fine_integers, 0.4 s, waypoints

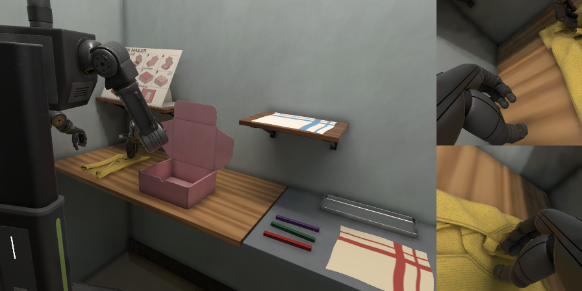R 486 -74 32, 1 1 -100, 77 63 2, 20, tips 13 24 104, 18 56 105, 4 57 105, -10 55 102, -23 57 92. L 380 128 94, 12 -1 -99, -99 10 -12, 30, tips 13 -18 104, 18 -61 105, 3 -61 105, -11 -61 102, -23 -62 92. Base. Camera -792 -672 528, 95 11 -29, 14 -99 7
48611,-7408,3188,13451,28316,304,2013,1273,2391,10446,1770,5624,10521,372,5705,10500,-1046,5544,10188,-2331,5661,9198,37954,12785,9403,-20429,22704,-1381,3008,1267,-1803,10438,1756,-6060,10540,322,-6084,10530,-1059,-6103,10234,-2306,-6233,9153,0,0,0

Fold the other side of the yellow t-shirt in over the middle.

47525,-9165,3667,15467,27249,207,2597,1274,2014,10480,1768,5809,10562,373,5890,10548,-1042,5952,10182,-2316,6056,9186,37963,12791,9402,-20428,22703,-1380,3032,1278,-1791,10438,1753,-6097,10538,324,-6090,10526,-1057,-6108,10231,-2301,-6250,9153,8,16,1
